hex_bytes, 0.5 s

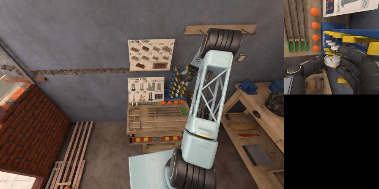R 417 761 856, -2 96 28, -5 -28 96, 39, tips 0 -30 176, 30 24 177, 0 32 178, -30 23 177. Base. Camera 1079, 0 74 68, 100 0 0

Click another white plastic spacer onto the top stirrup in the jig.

80A991879800800800D7D800800800800800800800800800800800800800800800
